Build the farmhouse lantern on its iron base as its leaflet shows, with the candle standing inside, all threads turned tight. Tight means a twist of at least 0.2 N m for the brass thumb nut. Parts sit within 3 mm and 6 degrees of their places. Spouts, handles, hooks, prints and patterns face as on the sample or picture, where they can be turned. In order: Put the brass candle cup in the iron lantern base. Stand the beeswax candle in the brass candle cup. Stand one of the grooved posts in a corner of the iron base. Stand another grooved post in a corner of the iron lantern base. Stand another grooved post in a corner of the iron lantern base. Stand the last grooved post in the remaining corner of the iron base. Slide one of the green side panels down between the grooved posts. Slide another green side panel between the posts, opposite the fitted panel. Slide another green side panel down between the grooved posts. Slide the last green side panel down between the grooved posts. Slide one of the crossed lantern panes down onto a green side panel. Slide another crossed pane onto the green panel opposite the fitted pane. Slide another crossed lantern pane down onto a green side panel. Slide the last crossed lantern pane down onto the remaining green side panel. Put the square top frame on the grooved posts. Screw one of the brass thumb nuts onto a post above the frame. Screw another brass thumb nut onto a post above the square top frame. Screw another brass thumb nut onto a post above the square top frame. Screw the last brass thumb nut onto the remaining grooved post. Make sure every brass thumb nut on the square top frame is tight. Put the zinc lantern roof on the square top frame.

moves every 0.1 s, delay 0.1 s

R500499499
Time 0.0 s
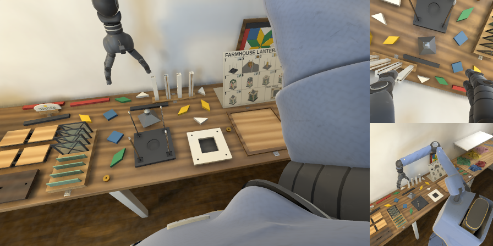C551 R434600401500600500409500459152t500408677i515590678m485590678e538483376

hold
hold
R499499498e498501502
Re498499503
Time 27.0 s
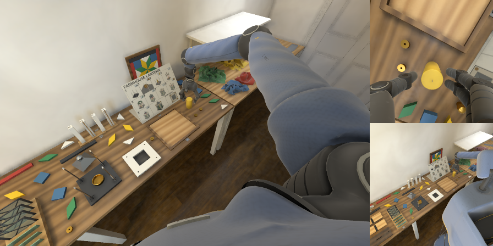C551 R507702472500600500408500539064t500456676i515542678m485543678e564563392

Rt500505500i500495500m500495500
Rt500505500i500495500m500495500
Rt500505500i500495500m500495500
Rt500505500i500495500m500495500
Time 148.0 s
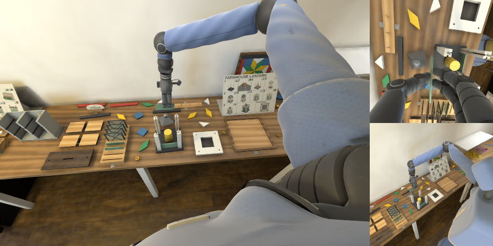C551 R470664420493600493515494401000t500489676i515510678m485510677e572538391

hold
hold
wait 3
R499498498
hold
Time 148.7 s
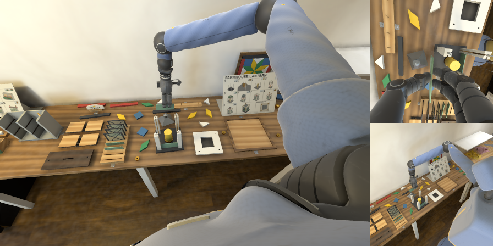C551 R470664420494600493515494401000t500489676i515510678m485510677e571538391

R499498498
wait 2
R501499491
R502500483500501500500
R503501478t500515493i500484493
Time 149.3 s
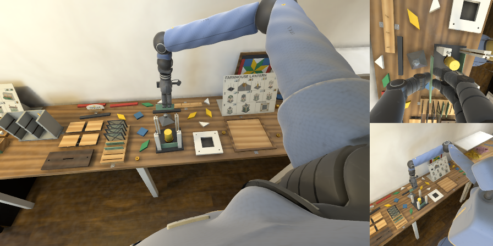C551 R470664418494600493515494401000t500489676i515510678m485510677e572538391

R504501476
R503501478
R502501483499500501500
R500500490
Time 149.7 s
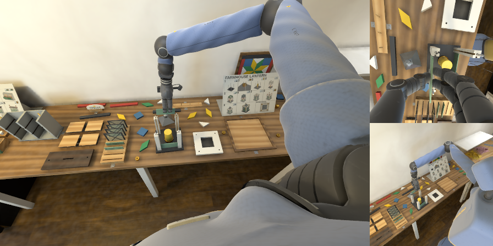C551 R472665409493600493515494401000t500489676i515510678m485510677e576539391

hold
hold
hold
hold
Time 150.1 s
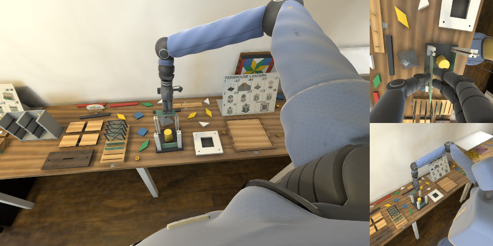C551 R472665407493599492515493401000t500489676i515510678m485510677e577540390

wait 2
R501498499
hold
R500499498
hold
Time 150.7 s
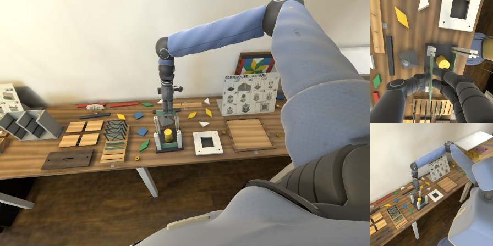C551 R472665407493599492515493401000t500489676i515510678m485510677e577540390

hold
hold
R499499499500501499500
R499501499
R499503499
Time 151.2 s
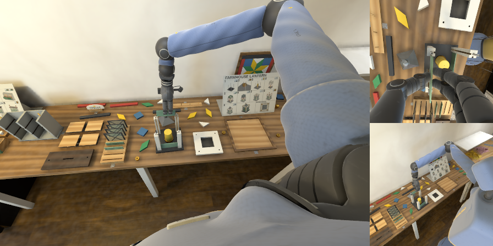C551 R472665407493599492514493401000t500489676i515510678m485510677e577540391

R499503499
R500503499
R501503499
R500502498501500498500e492498501
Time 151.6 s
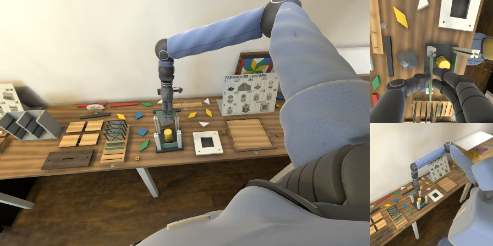C551 R472667407493599492514493401000t500489676i515510678m485510677e576541391

R498502498501500496500e486497503
R496502498501500496500
R496503498501500496500
R498504498501500496500
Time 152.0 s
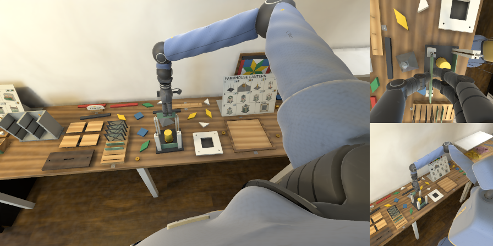C551 R472670407497600493513493401000t500489676i515510678m485510677e572542391

R498502499
R499501499500500499500
hold
R500498498
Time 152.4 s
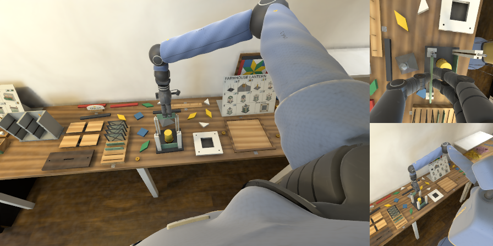C551 R472672407501600493513493401000t500489676i515510678m485510677e568542392

hold
R499500498t500513495i500486494m500487494
R499511499t500509496i500488494m500489495
R500523499498500499500t500507497i500490495m500491496
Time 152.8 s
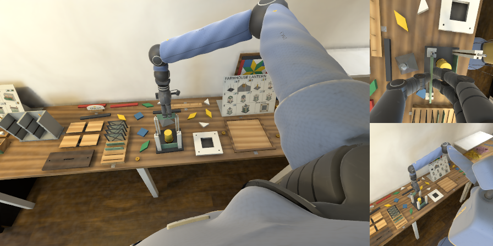C551 R471673407501600493513493401000t500489676i515510678m485510677e568543392

R500534500492500499500t500506498i500491496m500492497
R499540501487500498500t500505498i500492497m500493497
R500544501484500498500i500493497m500494497
R499543501483500498500e462533500
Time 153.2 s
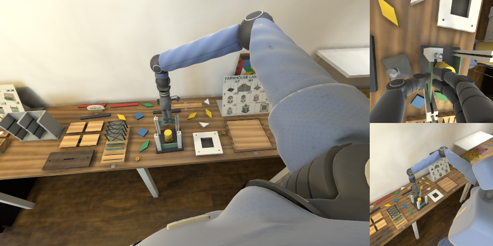C551 R471689407504598479513478403000t500488676i515510678m485510677e561553393

R500538501488500498500t500504499m500494497e465531499
R499532500493500499500i500493497e472527498
R500522498e483520499
R500512498m500494497
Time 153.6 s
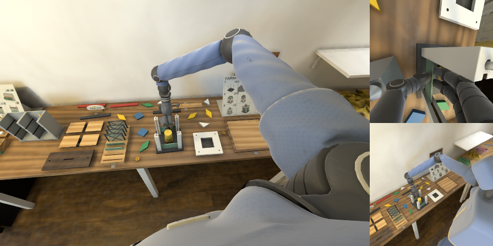C551 R472706407506592462512462408000t500488676i515510678m485511678e548566392

R501505499t500504499i500493497
hold
hold
Rt500503499i500495498m500496498
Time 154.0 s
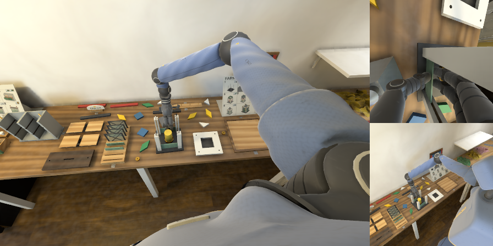C551 R472708408506593463512462408000t500488676i515511678m485511677e547568392

Rt500501500i500498500m500498500
Rt500499500i500501500m500501500
Rt500498500i500502500m500502500
Rt500496500i500503500m500503500
Rt500496500i500504500m500504500
Rm500503500
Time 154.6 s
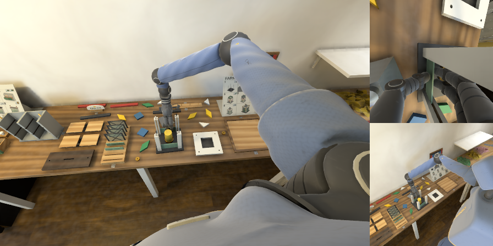C551 R472708408506593463512462408007t500485676i515514679m485515678e547568392

Rt500498500i500503499m500501500
R499496498
R499487498t500499500
R500474499
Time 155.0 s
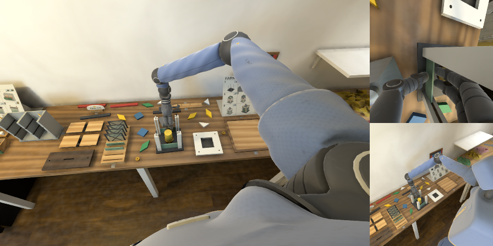C551 R472707407506593463512462408012t500482677i515517678m485516678e547568392

R500459499503500500500m500501500
R499448498506500500500
R499441497507500501500
R499439496507500501500e521462500
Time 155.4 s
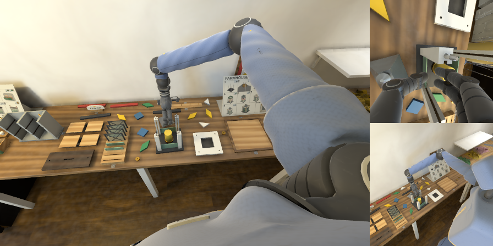C551 R472688407505595469512469406013t500482677i515517678m485517678e554558393

R496440495508500501500e516463498
R488446493509500501500e508465498
R470465485508500500500e484467499
R453485476508500500500e462478500
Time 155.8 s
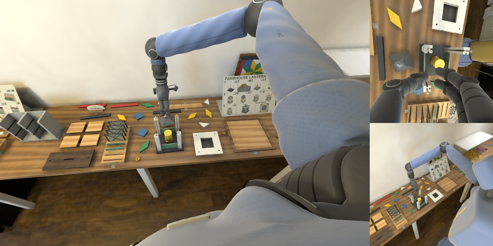C551 R468665406503598482513482402013t500482677i515517678m485517678e563542392

R445497472508501500500e455493500
R443498473508501501500
R445500472508500501500
R447503472508500501500
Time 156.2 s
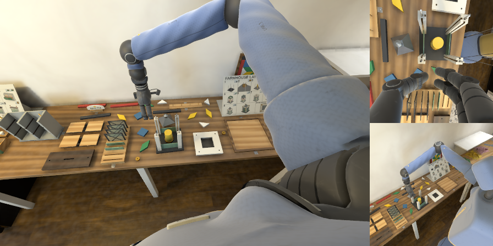C551 R444663395502600494512494401013t500482677i515517678m485517678e545534392

R447508472508501502500e447508494
R447513473509501502500
R448518474509500502500
R449523474509500501500
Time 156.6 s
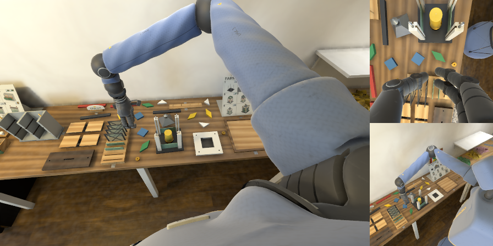C551 R424667385501600505511505401013t500482677i515517678m485517678e521537390

R451526474509501501500e442519483
R451527475509501502500e443520480
R453530476509500502500
R459534478509500502500
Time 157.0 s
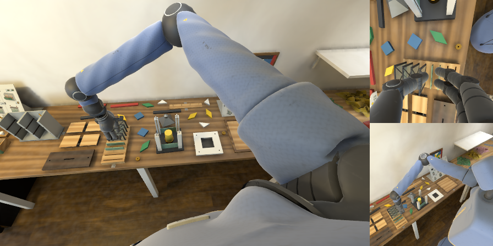C551 R400680373499598519510519402013t500482677i515517678m485517678e496545382

R474540485507500502500
R489542493506500502500e483540489
R498535498504500501500
R502525500
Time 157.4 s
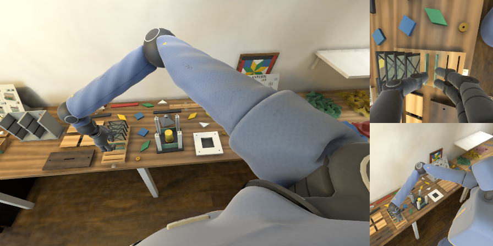C551 R390698368498596528509528405013t500482677i515517678m485517678e481559374

R502512500
R501503499
hold
hold
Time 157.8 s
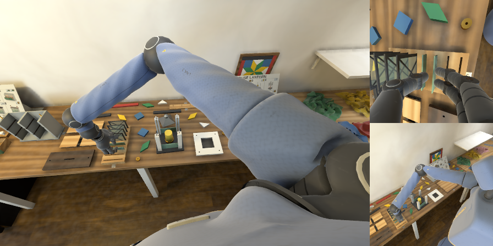C551 R390703368498596529509529405013t500482677i515517678m485517678e480565373

hold
R500500499
hold
hold
R500499499
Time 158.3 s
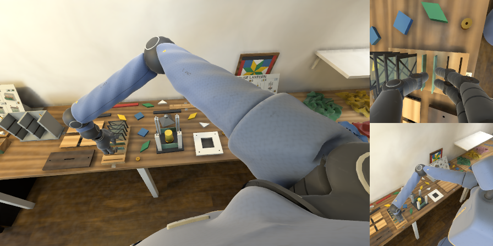C551 R390703369497596529509529405013t500482677i515517678m485517678e480565373

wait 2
R499508500
R499516501
R499518500
R499514500
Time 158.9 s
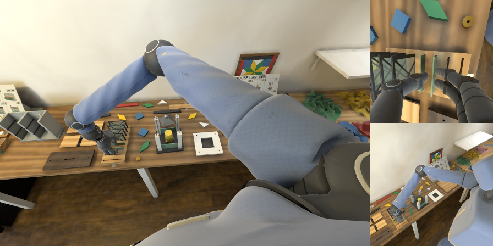C551 R390707369498596529509529405013t500482677i515517678m485517678e480568373

R500508498
hold
hold
hold
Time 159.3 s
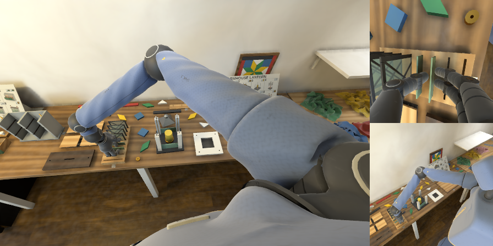C551 R390711369498596529509529405013t500482677i515517678m485517678e479571372

R499499499
hold
R498499498
hold
hold
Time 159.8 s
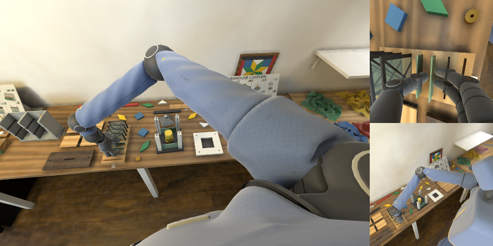C551 R390711369497596529509529405013t500482677i515517678m485517678e479571372

hold
Rt500505500i500496500m500496500
hold
Rt500505500i500496500m500496500
Rt500505500i500496500m500496500
Rt500505500i500496500m500496500
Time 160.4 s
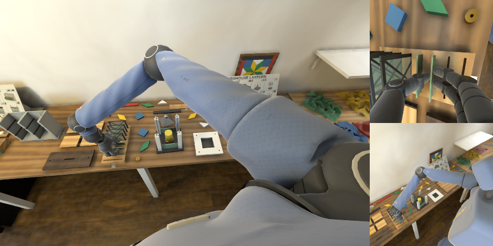C551 R390711369498596529509529405005t500487677i515514678m485514678e479571372

Rt500501500i500499500m500499500
R500499499t500507497i500495498m500495498
Rt500514492i500490495m500489495
Rt500519490i500486493m500486493
hold
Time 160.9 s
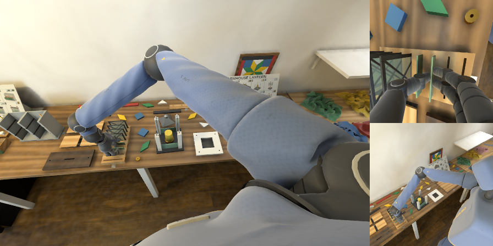C551 R390711369497596529509529405001t500489677i515512678m485512678e479571372

R500492499i500486494m500486494
R500481499500501501500
R500468499500503502500
R500458499499507502500e507477507
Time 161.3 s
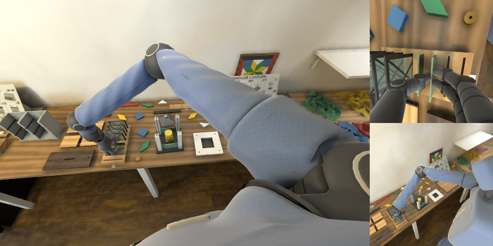C551 R390708369497596529508529405000t500490676i515511677m485512677e480569373

R503450500498512503500e511472509
R508444501497516504500e519473512
R518444503496519505500
R532451506496520505500
